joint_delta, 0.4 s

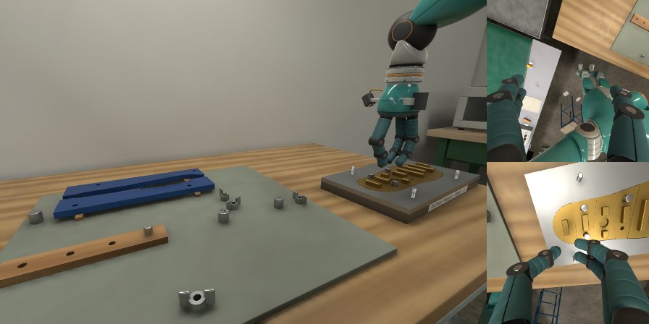R joints 29 123 -54 98 123 -56 97, 283 -616 940, 0 -1 -100, -37 -93 1, 20, tips 0 -19 145, 12 18 147, -12 17 147. L joints 170 87 -118 93 -48 116 -52, 327 330 1317, 0 0 -100, 0 -100 0, 126, tips 0 75 145, 12 -74 147, -12 -74 147. Torso joints 470. Base. Head -46 16. Camera 173 -67 1068, 67 -69 -28, -72 -70 0

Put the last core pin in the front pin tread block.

R511405665605346399677501t500500500i500501500m500500500 B500500500
